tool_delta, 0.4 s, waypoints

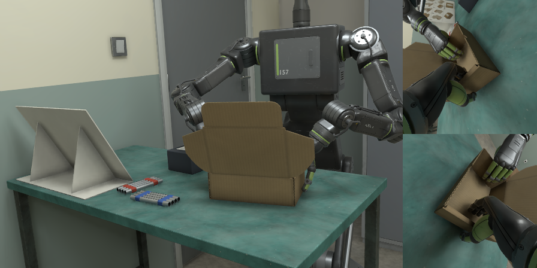R 44 375 1130, -19 98 -5, 89 15 -43, 60, tips 15 9 125, 21 84 126, 4 84 125, -12 85 121, -28 87 109. L 237 368 1053, -11 96 -27, 92 0 -38, 25, tips 13 -26 124, 21 -66 124, 3 -65 124, -13 -64 121, -27 -65 109. Base. Camera 399, -1 19 98, 100 6 0

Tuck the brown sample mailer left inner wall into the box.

R503500513504500500506t500500500i500512500m500499500r500500500l500499500 L500502502500500500499t500500501i500500499m500501501r500501500l500500500 B500500500
